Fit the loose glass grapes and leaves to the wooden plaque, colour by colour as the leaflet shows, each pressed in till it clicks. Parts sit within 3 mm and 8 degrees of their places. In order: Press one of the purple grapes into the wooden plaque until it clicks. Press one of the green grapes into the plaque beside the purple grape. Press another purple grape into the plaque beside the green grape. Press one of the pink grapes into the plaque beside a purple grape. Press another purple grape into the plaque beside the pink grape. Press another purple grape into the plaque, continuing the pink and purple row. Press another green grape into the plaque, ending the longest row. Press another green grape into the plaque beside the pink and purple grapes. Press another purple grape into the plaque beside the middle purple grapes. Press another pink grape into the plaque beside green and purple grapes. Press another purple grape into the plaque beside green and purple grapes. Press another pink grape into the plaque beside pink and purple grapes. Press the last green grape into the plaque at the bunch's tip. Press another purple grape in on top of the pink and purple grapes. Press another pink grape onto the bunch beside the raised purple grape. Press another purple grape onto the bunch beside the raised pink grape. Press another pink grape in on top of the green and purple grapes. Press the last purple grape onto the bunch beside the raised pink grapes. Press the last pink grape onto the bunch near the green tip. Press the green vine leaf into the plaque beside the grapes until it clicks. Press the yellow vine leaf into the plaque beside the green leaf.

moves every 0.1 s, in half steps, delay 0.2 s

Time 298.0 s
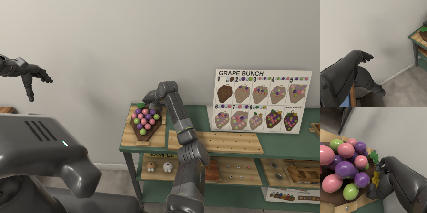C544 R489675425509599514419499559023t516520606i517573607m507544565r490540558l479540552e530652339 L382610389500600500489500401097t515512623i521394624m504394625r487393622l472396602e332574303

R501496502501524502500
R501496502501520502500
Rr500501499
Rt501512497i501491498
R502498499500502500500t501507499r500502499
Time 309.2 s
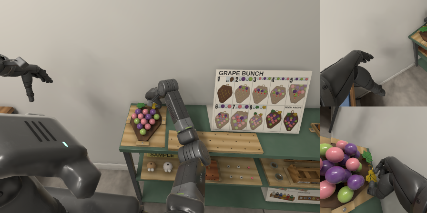C544 R490670427508599514426497567016t518525609i517569610m506543574r490540566l479539560e531652339 L382611390500600500489500401097t515512623i521394624m504394625r487393622l472396602e332574303

R505394488t499500499i500500498
R516392476
R529410454
R543436431
R553464414
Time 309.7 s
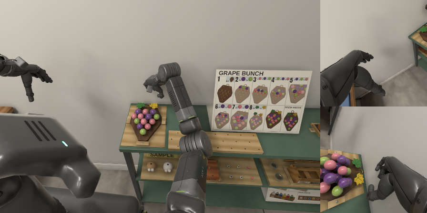C544 R492647425508599515426496567029t516516607i516577608m506543574r490540566l479539560e532642342 L382610389501600500489500401097t515512623i521394624m504394625r487393622l472396602e332574303

R559484406
R558496405
R556500406
R547500420
R538500440
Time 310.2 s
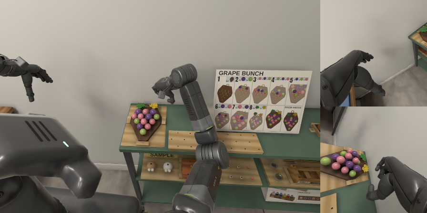C544 R505641404508598516426496567028t516517607i516577608m506543574r490540566l479539560e545646335 L382610389500600500489500401097t515512623i521394624m504394625r487393622l472396602e332574303

R522502465
R511502482
R502500493
hold
hold
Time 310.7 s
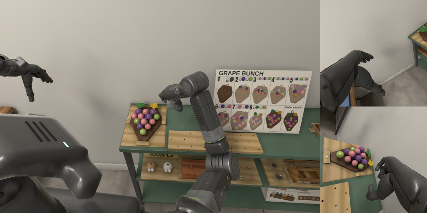C544 R511641394508599515426496567028t516517607i516577608m506543574r490540566l479539560e553650328 L382610389500600500489500401097t515512623i521394624m504394625r487393622l472396602e332574303

hold
hold
hold
hold
hold
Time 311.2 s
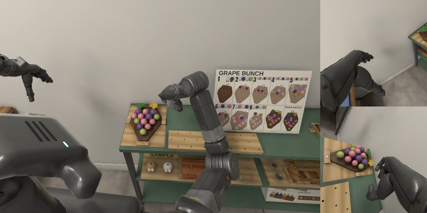C544 R511641394508599515426496567028t516517607i516577608m506543574r490540566l479539560e553650328 L382610389500600500489500401097t515512623i521394624m504394625r487393622l472396602e332574303

hold
hold
hold
hold
hold
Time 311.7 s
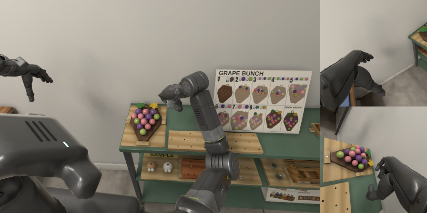C544 R511641394508599515426496567028t516517607i516577608m506543574r490540566l479539560e553650328 L382610389500600500489500401097t515512623i521394624m504394625r487393622l472396602e332574303

done
